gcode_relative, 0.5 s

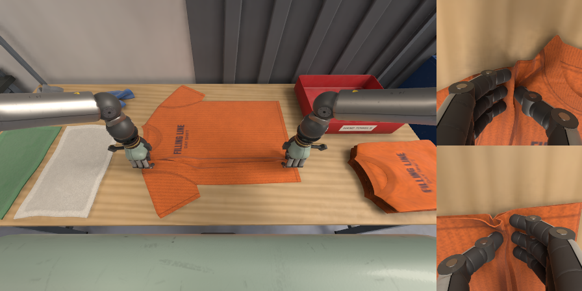R 471 -295 819, 0 0 -100, -100 0 0, 8, tips 0 -17 145, 23 10 146, 0 10 146, -23 11 146. L 465 297 820, 0 0 -100, 100 0 0, 7, tips 0 15 146, 23 -7 147, 0 -10 147, -23 -10 147. Base. Head 0 57. Camera 123 0 1479, 54 0 -84, 0 -100 0

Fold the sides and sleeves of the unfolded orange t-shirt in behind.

T1 G91 G1 X-0.5 Y-0.8 Z-0.4 A0.0 B0.0 C0.0 S0.0
T1 M100 (thumb) 0.0 1.3 -0.1
T1 M100 (index) 0.0 -6.8 0.6
T1 M100 (middle) 0.0 -7.1 0.7
T1 M100 (ring) 0.0 -6.6 0.5
T2 G91 G1 X-0.4 Y-0.6 Z0.9 A0.0 B0.0 C0.0 S0.4
T2 M100 (thumb) 0.0 3.9 0.1
T2 M100 (index) 0.0 4.1 -0.8
T2 M100 (middle) 0.0 5.8 -0.6
T2 M100 (ring) 0.0 6.8 -0.8
